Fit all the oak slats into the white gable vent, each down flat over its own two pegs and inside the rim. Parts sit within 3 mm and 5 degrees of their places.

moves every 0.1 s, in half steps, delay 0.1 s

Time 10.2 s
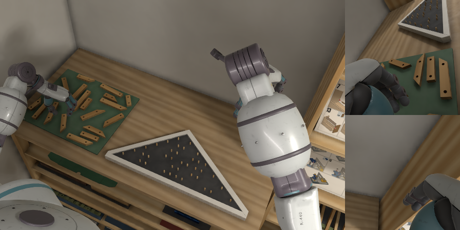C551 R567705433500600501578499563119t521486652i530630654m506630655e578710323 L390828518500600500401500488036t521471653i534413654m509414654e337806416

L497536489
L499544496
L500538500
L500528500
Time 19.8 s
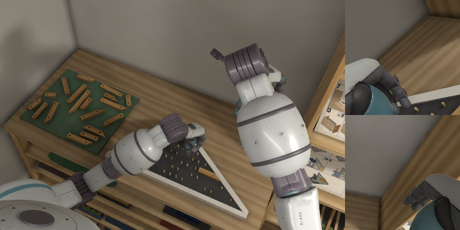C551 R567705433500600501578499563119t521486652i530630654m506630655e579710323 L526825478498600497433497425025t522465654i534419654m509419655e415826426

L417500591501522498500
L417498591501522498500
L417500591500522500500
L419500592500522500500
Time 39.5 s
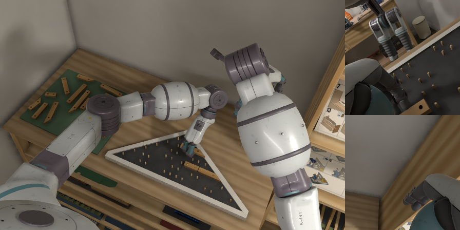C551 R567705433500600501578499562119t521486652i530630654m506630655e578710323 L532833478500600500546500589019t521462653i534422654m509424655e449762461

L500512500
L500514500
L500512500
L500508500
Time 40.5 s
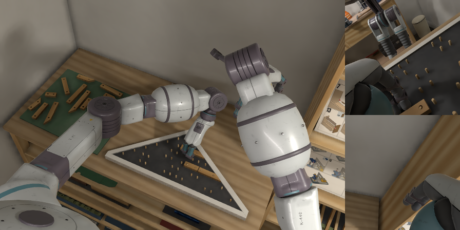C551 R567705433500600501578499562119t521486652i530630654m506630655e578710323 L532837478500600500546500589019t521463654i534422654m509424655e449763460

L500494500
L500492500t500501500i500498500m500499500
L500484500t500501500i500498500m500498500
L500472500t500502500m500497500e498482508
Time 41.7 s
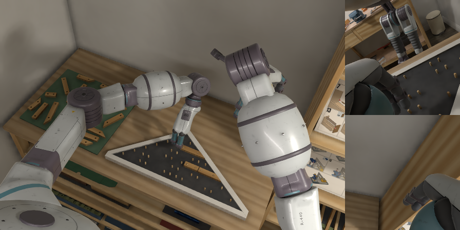C551 R567705433500600501578499563119t521486652i530630654m506630655e578710323 L517826486500600500528500596025t521465654i534420655m509420655e429758468

L392496555500458500500e383492512
L392498555500458500500e386490506
L392500553498460499500e392488502
L392506555498460499500e395488496
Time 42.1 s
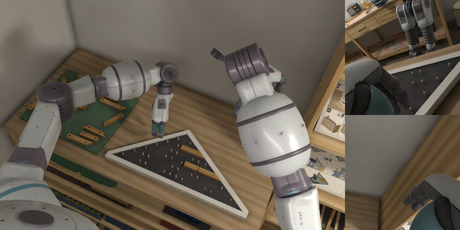C551 R567705433500600501578499562119t521486652i530630654m506630655e578710323 L491824499500600500494500600025t521465654i534420655m509420655e398755470

L393508556500460500500
L393514556500460500500
L394520554500460500500
L404518548500464500500
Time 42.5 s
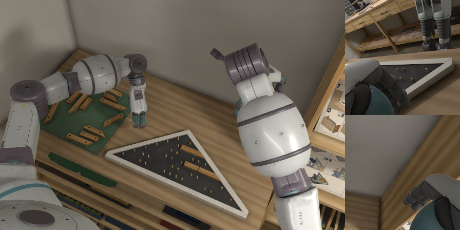C551 R567705433500600501578499562119t521486652i530630654m506630655e579710323 L468827511500600499464501593025t521465654i534420655m509420655e378753468

L419514540500470500500
L438508531500476500500e455484490
L454504525502482501500
L471502515502488501500
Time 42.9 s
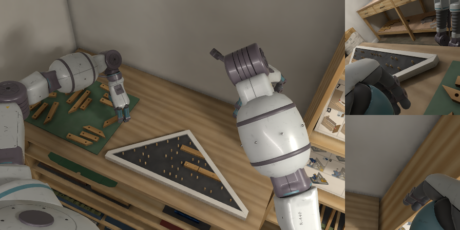C551 R567705433500600501578499562119t521486652i530630654m506630655e579710323 L452830519500600499445501584025t521465654i534420655m509420655e368751465

L483502508500494500500
L493500504500496500500
L495500503
hold
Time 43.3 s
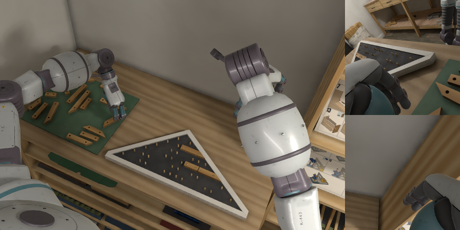C551 R567705433500600501578499562119t521486652i530630654m506630655e579710323 L448830521500600499441501581025t521465654i534420655m509420655e366750465

hold
hold
L496504501
L492510500502500501500
L488516499
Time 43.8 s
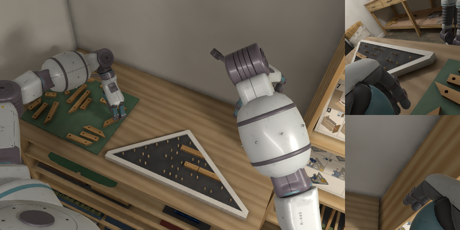C551 R567705433500600501578499562119t521486652i530630654m506630655e579710323 L447830521500600499441500581025t521465654i534420655m509420655e366750464

L488522499
L494528500
L498534499
L500532500
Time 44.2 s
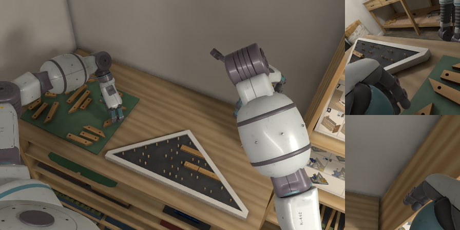C551 R567705433500600501578499562119t521486652i530630654m506630655e578710323 L445835521500600500441500581025t521465654i534420655m509420655e365751464

L500524500
L500512500
L500506500
L500506500
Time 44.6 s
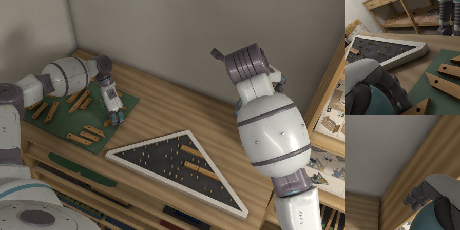C551 R567705433500600501578499562119t521486652i530630654m506630655e578710323 L446840521500600500441500581024t521465654i534420655m509420655e366753464

L500506500
L500506500500500500500m499499500
hold
Lt500500499
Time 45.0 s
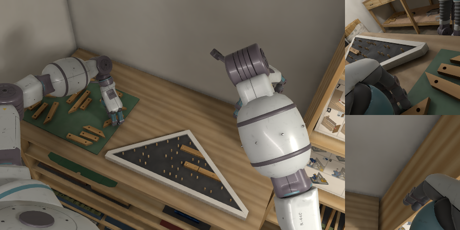C551 R567705433500600501578499562119t521486652i530630654m506630655e579710323 L446840521500600500441500581024t521465654i534420655m509420655e366753464

hold
Lt500497500i500502500m500501500
L500502500t500496500i500504500m501504500
L500500500i500504500m501505500
L500500500t500495500i500505500m500505500
Lt500499500i500501500m499500500
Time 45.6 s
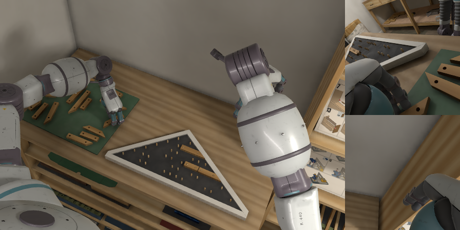C551 R567705433500600501578499562119t521486652i530630654m506630655e579710323 L446840521500600500441500581019t521463653i534423655m509423655e366753464

Lt500497499m500500499
L500500500
L500494500t500495499i499503499m500503499
L500488500
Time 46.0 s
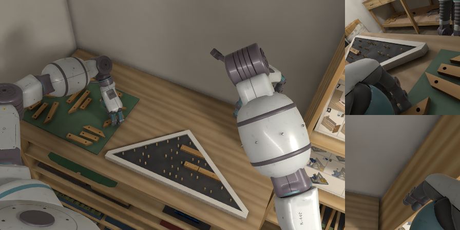C551 R567705433500600501578499562119t521486652i530630654m506630655e579710323 L446839521500600500441500581019t521462653i534423655m509422654e366753464

L500478500
L502468499
L512458493500506500500
L528456483500514500500
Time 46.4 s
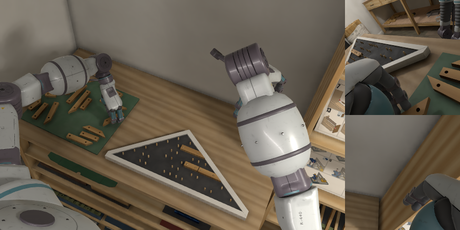C551 R567705433500600501578499562119t521486652i530630654m506630655e579710323 L446834521500600500441500581018t521463653i533423655m509423654e365751464

L549464466500526500500e525492509
L567474452498536499500e544500514
L586480443498546501500e564510517
L597488433498552501500e576518517
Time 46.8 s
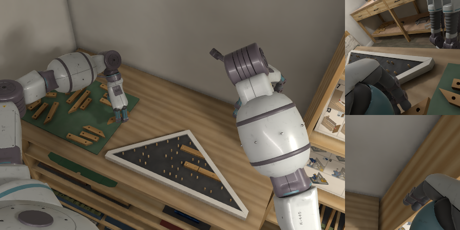C551 R567705433500600501578499562119t521486652i530630654m506630655e578710323 L457826513501600500460500592018t521463653i533423655m509423654e373751467

L602492430498554501500e585518515
L599492432500552500500e589516514
L598500431499552502500e597520510
L596506431498552501500e602520507
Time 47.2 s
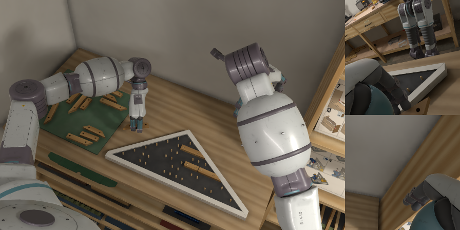C551 R567705433500600501578499562119t521486652i530630654m506630655e578710323 L478825498500600500498500600018t521463653i533423655m509423654e392755470

L592506438498548501500e597516502
L579506445500542500500e585514498
L562504457500534500500e569510496
L544504467500526500500e553506496
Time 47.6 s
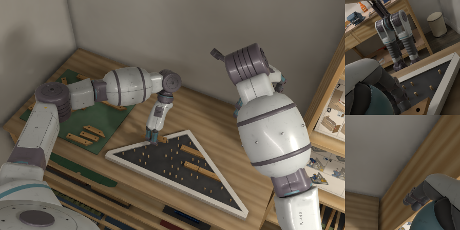C551 R567705433500600501578499562119t521486652i530630654m506630655e578710323 L497826485500600500532500595018t521463653i533423655m509423654e410758470

L529502479500516500500
L516502486500508500500
L508500494500504500500
hold
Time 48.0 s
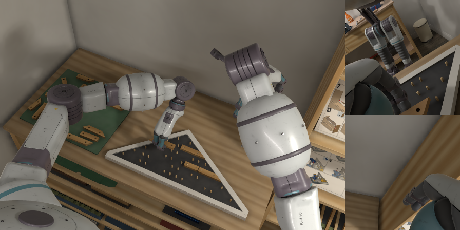C551 R567705433500600501578499562119t521486652i530630654m506630655e578710323 L502826481500600500542500591018t521463653i533423655m509423654e415758469

L502500501
hold
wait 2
L497504503500502500500
L496506507
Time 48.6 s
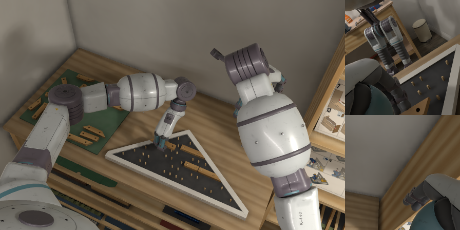C551 R567705433500600501578499562119t521486652i530630654m506630655e578710323 L503826481500600500542500591018t521463653i533423655m509423654e416759469

L497512510502502499500
L497516510
L498522506
L499524502
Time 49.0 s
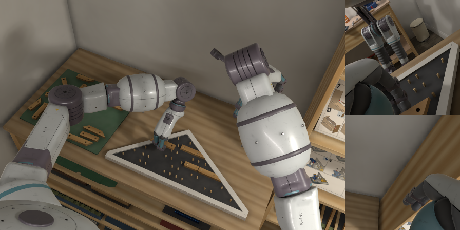C551 R567705433500600501578499562119t521486652i530630654m506630655e578710323 L502829483500600501544499590018t521463653i533423655m509423654e416759469

L500520500
L500514500
L500512500
L500512500
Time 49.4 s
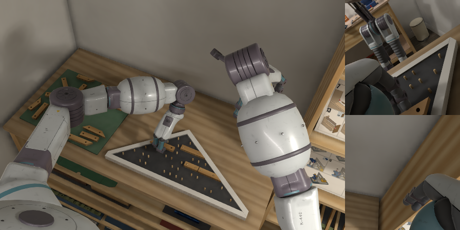C551 R567705433500600501578499562119t521486652i530630654m506630655e578710323 L502833483500600501544499590018t521463653i533423655m509423654e416761469

L500508500
L500506500
hold
hold
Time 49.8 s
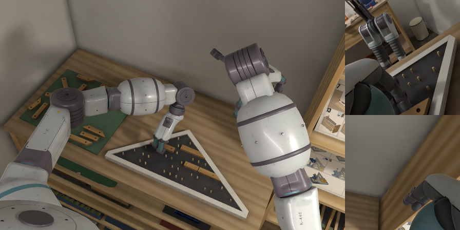C551 R567705433500600501578499562119t521486652i530630654m506630655e578710323 L502835483500600501544499590018t521463653i533424655m509423654e416762468

hold
L500498500t500496499i500502500m500501500
Lt500499500i500501500
L500498500t500501500i500499500m500500499
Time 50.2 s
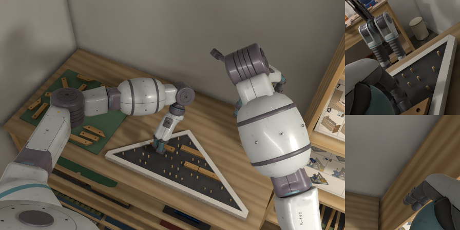C551 R567705433500600501578499562119t521486652i530630654m506630655e578710323 L502835483500600501544499590019t521463653i533423655m509423654e416762468

L500496500m500499500
L500490500t500501500i500499500
L500482500t500501500i500498500m500498500
L500476500t500502500i500497500m500497500
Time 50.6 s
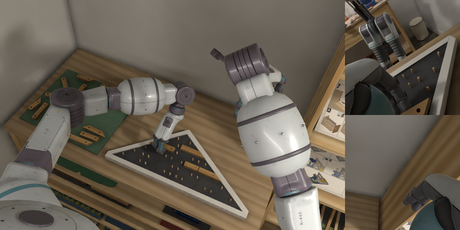C551 R567705433500600501578499562119t521486652i530630654m506630655e578710323 L502834483500600501544499590021t521464654i534422655m509422655e416762469

L498474499500498500500t500501500
L490474506500492500500e484484506
L478474513500484500500e471482507
L459480522500470500500e446486506
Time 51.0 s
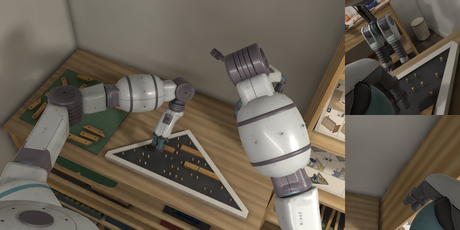C551 R567705433500600501578499562119t521486652i530630654m506630655e578710323 L501828484500600501540499592025t521465654i534420655m509419655e412758470

L440486529500458500500e424490504
L424494537498448499500e404490503
L418494544498440499500e393484498
L413496547500438500500
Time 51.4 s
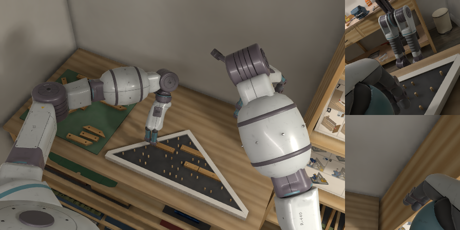C551 R567705433500600501578499563119t521486652i530630654m506630655e579710323 L487825491500600501508499600025t521465654i534419655m509419655e394756470

L413494547500438500500
L413498545501438498500
L414500543501438498500
L413498545501438498500
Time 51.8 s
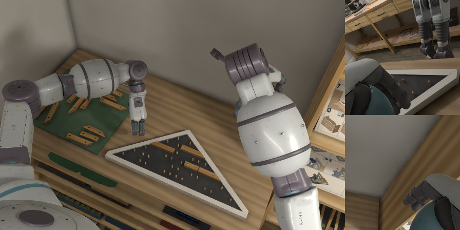C551 R567705433500600501578499562119t521486652i530630654m506630655e579710323 L469825500499600501463499593025t521465654i534419655m509419655e371751466

L415498545501438498500
L415500545501438498500
L413500545500438500500
L414500543501438498500
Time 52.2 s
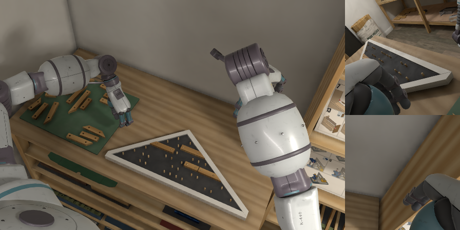C551 R567705433500600501578499562119t521486652i530630654m506630655e578710323 L451824510499600500425499566025t521465654i534419655m509419655e351743459

L414500543501438498500
L413500545501438498500
L413500545502438499500
L413502545502438501500
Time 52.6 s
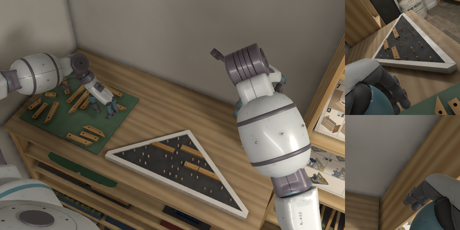C551 R567705433500600501578499562119t521486652i530630654m506630655e578710323 L435824518500600499405500531025t521465654i534419655m509419655e340736453

L414502543502438501500
L416504543502438499500e454462463
L416506543502440499500
L415508545502440501500
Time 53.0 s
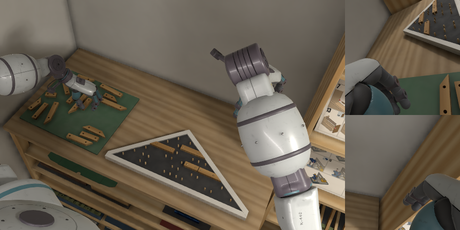C551 R567705433500600501578499562119t521486652i530630654m506630655e578710323 L416825527500600499401500485025t521465654i534419655m509419655e329726445

L414512543502438501500
L416512543502438501500
L416512543502438501500
L418510542502440501500
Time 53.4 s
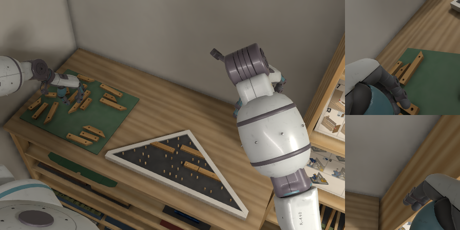C551 R567705433500600501578499562119t521486652i530630654m506630655e578710323 L398826537501600499418500443025t521465654i534419655m509419655e324719439

L421510540504442501500e503466497
L425510540503446503500e508474502
L430510537501450502500e513474506
L434508536501452502500e520474512
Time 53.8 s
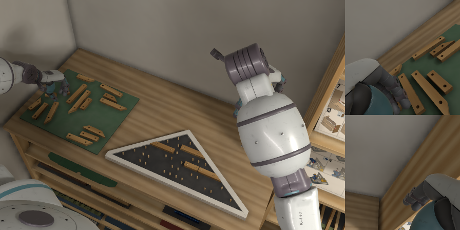C551 R567705433500600501578499562119t521486652i530630654m506630655e578710323 L379828546501600500453500412025t521465654i534419655m509419655e324711438

L437506535501452502500
L442506532501458502500
L451504526501466502500
L464504517501476502500
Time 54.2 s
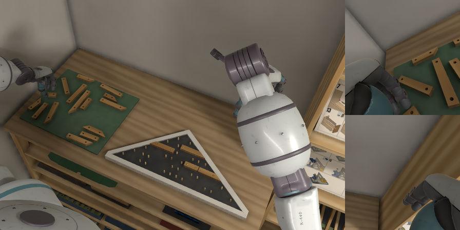C551 R567705433500600501578499562119t521486652i530630654m506630655e579710323 L366829553501600500484500401025t521465654i534419655m509419655e327709440

L476504510501484502500
L486502506501490502500
hold
L499500502
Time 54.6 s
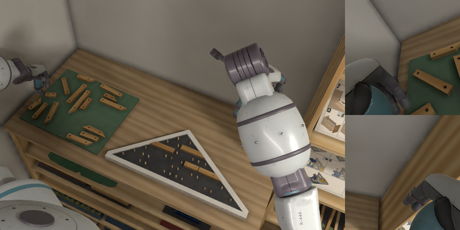C551 R567705433500600501578499562119t521486652i530630654m506630655e578710323 L362830555500600500494501400025t521465654i534419655m509419655e328709441

L499500502500500500500
hold
hold
hold
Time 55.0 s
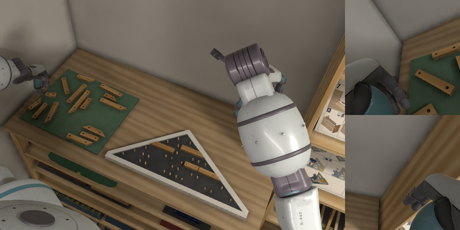C551 R567705433500600501578499562119t521486652i530630654m506630655e579710323 L362830555500600501495501400025t521465654i534419655m509419655e328709441

L508504502
L517506505
L525508507
L529508508498498499500
L527514507
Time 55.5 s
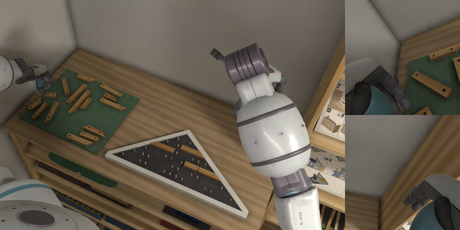C551 R567705433500600501578499562119t521486652i530630654m506630655e579710323 L365831556500600501495501400025t521465654i534419655m509419655e328711442

L521518508
L512528503
L502534501
L498532499
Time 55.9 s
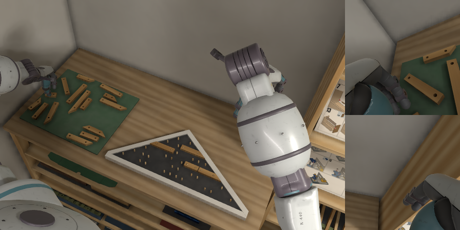C551 R567705433500600501578499562119t521486652i530630654m506630655e579710323 L369835558501600500496500400025t521465654i534419655m509419655e330716444

L500524500
L500514500
L500506500
L500502500
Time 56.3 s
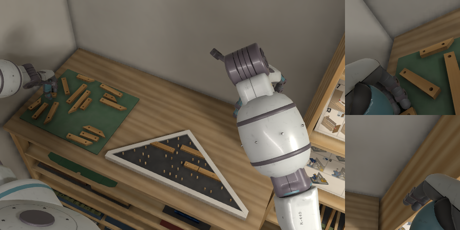C551 R567705433500600501578499562119t521486652i530630654m506630655e578710323 L369840557501600500496500400025t521465654i534420655m509419655e330719445

R500500500 Lt501499500
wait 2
Lt500495500i500504500m500504500
L500500500t500494500i500506500m500505500
Lt500494500i500506500m500505500
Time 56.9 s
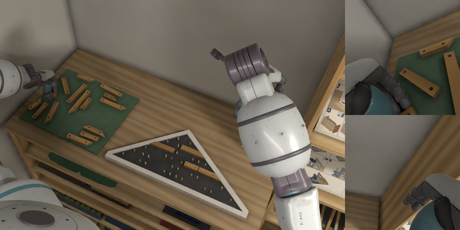C551 R567705433500600501578499562119t521486652i530630654m506630655e579710323 L369840557501600500496500400023t521464654i534420655m509420655e330719445

Lt500498499i500501499m500501499
Lt501495498i500502499m500502499
L499500502
L499494502
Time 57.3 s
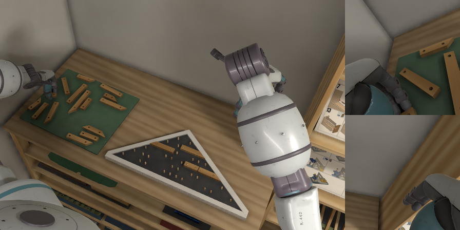C551 R567705433500600501578499562119t521486652i530630654m506630655e579710323 L369840557501600500496500400019t521462654i534423655m509423655e330719445

L500488500
L500476500
L502468499
L513458489
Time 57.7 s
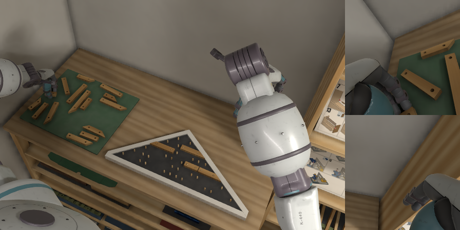C551 R567705433500600501578499562119t521486652i530630654m506630655e579710323 L369838558501600500496500400018t521462653i534423655m509423655e330718445

L529454477500502500500
L552458460500504500500
L573470445500506500500
L591482432500508500500
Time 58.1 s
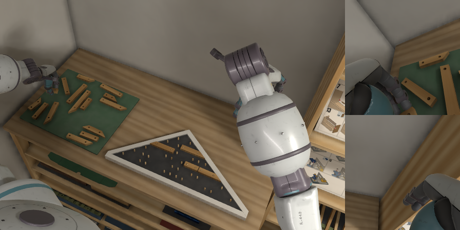C551 R567705433500600501578499562119t521486652i530630654m506630655e578710323 L375828553500600500494500400018t521462653i534423655m509423655e328711442

L604488423498508499500
L609492420498510499500
L607496419498510499500
L608498417498508499500
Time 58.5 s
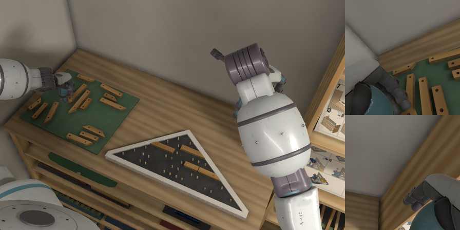C551 R567705433500600501578499562119t521486652i530630654m506630655e578710323 L399825535500600501487501401018t521462653i534423655m509423655e327708440

L608498417498508499500
L609500420498510499500
L609500420500510500500
L609502420500510500500
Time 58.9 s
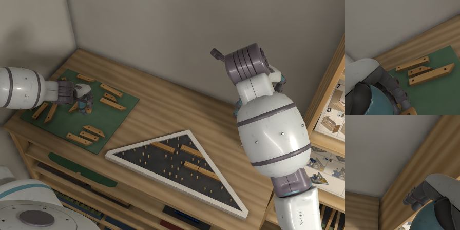C551 R567705433500600501578499562119t521486652i530630654m506630655e578710323 L422824518500600500481500402018t521462653i534423655m509423655e329715443

L607500419498508499500
L610500418498508499500
L610502418500510500500
L608504417500510500500
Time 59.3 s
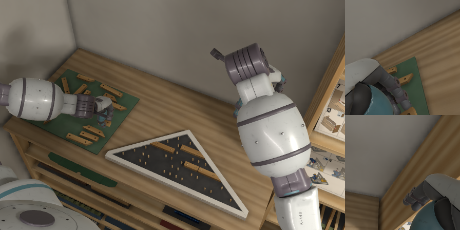C551 R567705433500600501578499562119t521486652i530630654m506630655e578710323 L443824503500600500476500403018t521462653i534423655m509423655e333724448

L607504419498508499500
L609504420498508499500
L609504420500510500500e575598531
L610506418500510500500
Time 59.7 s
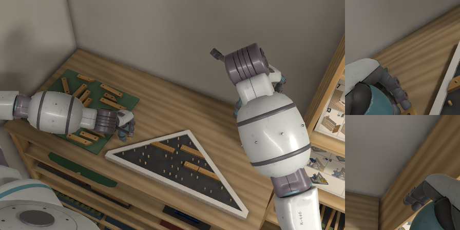C551 R567705433500600501578499562119t521486652i530630654m506630655e578710323 L466825486500600500470500405018t521462653i534423655m509423655e344745455

L610504418500510500500
L608508417500508500500
L607506419500508500500e608588513
L597504427500508500500
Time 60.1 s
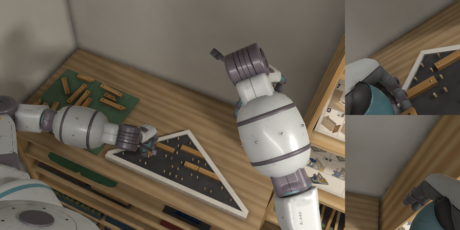C551 R567705433500600501578499562119t521486652i530630654m506630655e578710323 L492826466500600500463500407018t521462653i534423655m509423655e370771460

L586502436500508500500
L566502448500506500500
L550502462501504498500
L532500475
